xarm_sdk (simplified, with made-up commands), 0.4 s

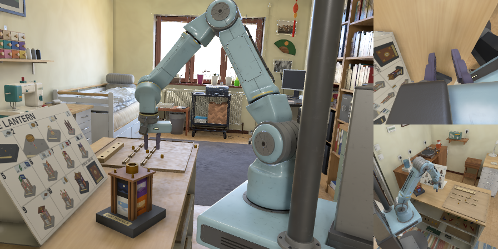R 491 46 131, 7 -7 -99, -71 -70 0, 28. Base. Camera -179 821 413, 54 -82 -19, -83 -56 4
arm.set_servo_cartesian([491.2, 46.4, 130.7, 179.9, -5.8, -45.5])
arm.set_gripper_position(335)
base.move(0.0, 0.0, 0.0)

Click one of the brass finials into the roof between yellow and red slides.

arm.set_servo_cartesian([537.5, -36.6, 110.2, 179.8, -4.1, -46.0])
base.move(0.0, 0.2, 0.0)
